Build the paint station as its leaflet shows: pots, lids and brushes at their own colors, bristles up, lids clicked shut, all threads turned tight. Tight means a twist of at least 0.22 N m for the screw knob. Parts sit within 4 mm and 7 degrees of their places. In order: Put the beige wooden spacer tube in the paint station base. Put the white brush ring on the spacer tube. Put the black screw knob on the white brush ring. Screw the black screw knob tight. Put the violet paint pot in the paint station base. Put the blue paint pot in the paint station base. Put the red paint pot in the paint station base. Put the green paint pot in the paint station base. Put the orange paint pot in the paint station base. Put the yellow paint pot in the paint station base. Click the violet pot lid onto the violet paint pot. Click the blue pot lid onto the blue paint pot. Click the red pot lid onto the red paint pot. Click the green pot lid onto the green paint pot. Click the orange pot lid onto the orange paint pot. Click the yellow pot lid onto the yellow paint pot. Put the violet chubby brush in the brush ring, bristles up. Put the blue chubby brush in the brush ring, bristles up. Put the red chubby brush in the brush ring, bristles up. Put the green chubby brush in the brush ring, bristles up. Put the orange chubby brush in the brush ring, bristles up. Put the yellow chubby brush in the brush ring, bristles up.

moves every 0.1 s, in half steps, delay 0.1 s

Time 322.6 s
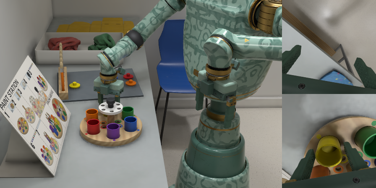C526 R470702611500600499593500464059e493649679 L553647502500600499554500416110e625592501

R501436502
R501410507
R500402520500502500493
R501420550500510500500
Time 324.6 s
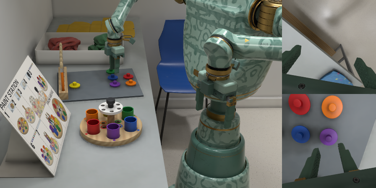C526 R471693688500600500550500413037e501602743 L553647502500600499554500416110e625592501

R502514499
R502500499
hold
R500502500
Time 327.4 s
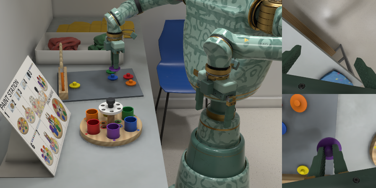C526 R473676660500600500542500409016e496623732 L553647502500600499554500416110e625592501

R505482384498508501500e452546387
R508482384500508500500e455528388
R507482385500510500500e459514387
R507482385497510500500e467504386
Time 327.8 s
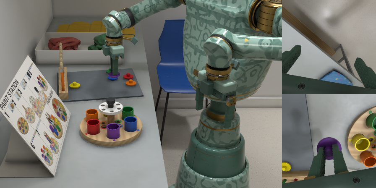C526 R474673636500600501537501407016e485633708 L553647502500600499554500416110e625592501

R507482385497510500500e473500389
R507480385497510500500e482494387
R507482385498508501500e489492386
R508482387498508501500e499488389
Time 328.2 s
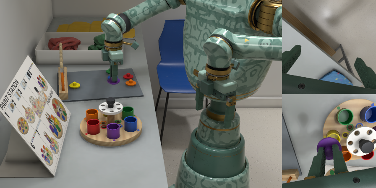C526 R475669612500600501530501405016e479632684 L553647502500600499554500416110e625592501

R509484386497510500500e507488390
R508484387497510500500e517486390
R508492387497510500500e527488389
R506504388497510500500e540490392
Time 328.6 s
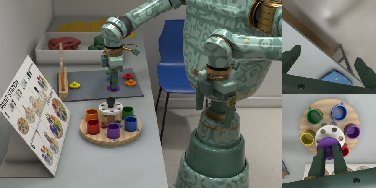C526 R476666588499600501524501403016e480629660 L553647502500600499554500416110e625592501

R505524397497510500500e552498401
R505562432
R503594472
R500600497
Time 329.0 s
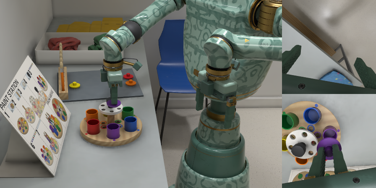C526 R477674570500600501518501402016e490628640 L553647502500600499554500416110e625592501

R498584504
R500550503
R500520503
R500504503
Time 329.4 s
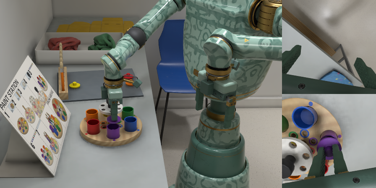C526 R477688570499600500518500402016e494634640 L553647502500600499554500416110e625592501

hold
hold
hold
R498514501502500499500
R496526501
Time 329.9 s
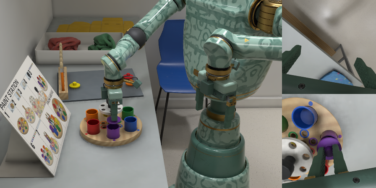C526 R477688570499600500518500402016e494635640 L553647502500600499554500416110e625592501

R497526500
R498518501
R501514502
R501514502
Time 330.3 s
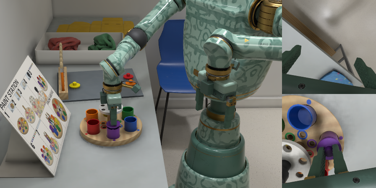C526 R476693570500600501519501402016e496635639 L553647502500600499554500416110e625592501

R500516500
R500516500
hold
R501514502
